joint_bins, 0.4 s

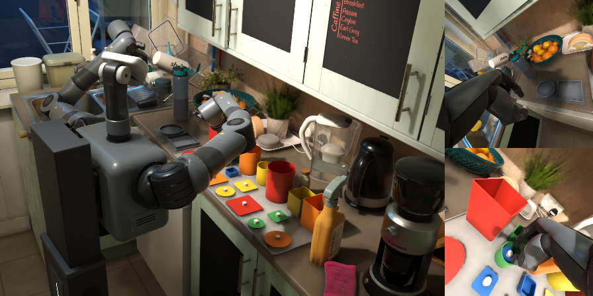R joints 101 8 -83 54 -112 70 -109, 594 207 980, 0 0 -100, 100 3 0, 6, tips 16 30 123, 25 62 125, 6 44 75, -13 41 66. L joints -15 83 55 115 72 -104 41, 405 551 1216, 0 0 -100, -82 -57 0, 14, tips 17 -25 123, 25 -67 125, 6 -44 75, -13 -40 67. Torso joints 636. Base. Camera -444 -1088 1826, 55 70 -45, 80 -60 4

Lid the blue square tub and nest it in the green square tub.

134 143 131 145 133 136 129 20 129 127 128 128 128 128 128 128 128 128 128 128 128 128 128 128 128 128 128 38 128 128 128 128 128 128 128 128 128 128 128 128 128 128 128 128
